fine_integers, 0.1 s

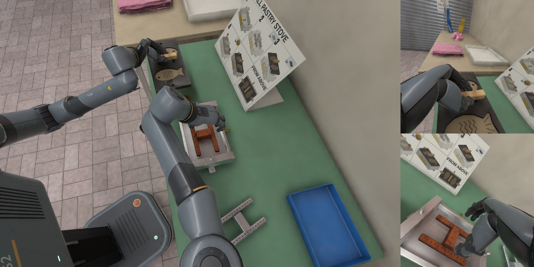R 601 58 127, 0 2 -100, 93 -38 -1, 71, tips 17 3 123, 28 90 125, 6 91 125, -17 91 121. L 634 368 171, 68 -21 -70, -29 -96 0, 11, tips 16 -34 123, 25 -61 125, 6 -62 125, -13 -55 121. Base. Camera 406 -178 723, 25 33 -91, 81 -58 1
60117,5761,12670,-25930,-17417,-154,7119,1657,279,12333,2754,9033,12473,560,9063,12480,-1653,9094,12138,63428,36760,17086,27616,-4116,11598,1111,1575,-3412,12260,2479,-6121,12464,560,-6225,12515,-1325,-5460,12092,0,0,0

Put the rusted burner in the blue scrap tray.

60051,6137,12630,-25964,-17592,-72,7119,1663,267,12332,2711,9023,12465,560,9051,12475,-1610,9115,12137,63296,37053,17526,27662,-4056,11611,0,2528,-7783,9594,2278,-3203,11032,560,-4382,11633,-1328,-5049,11905,-1,0,-7
